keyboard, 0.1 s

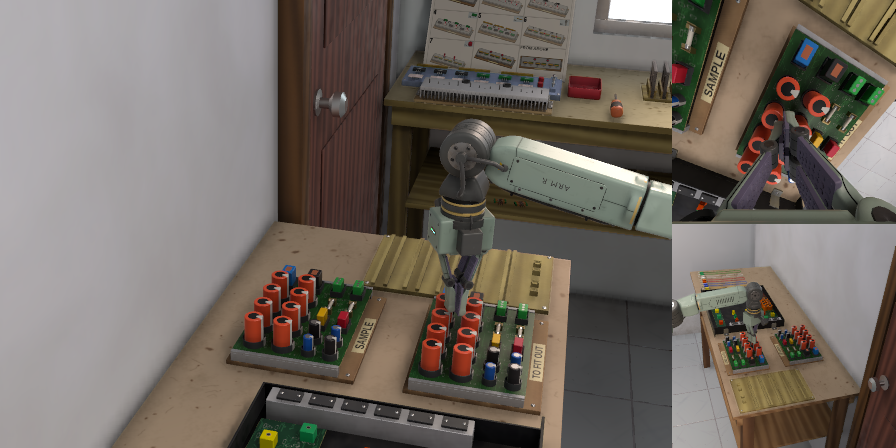R 197 723 1250, 0 100 0, 97 0 24, 0. Base. Camera 809, 1 43 90, 100 -3 0

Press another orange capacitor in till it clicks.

> d8 f2 s2
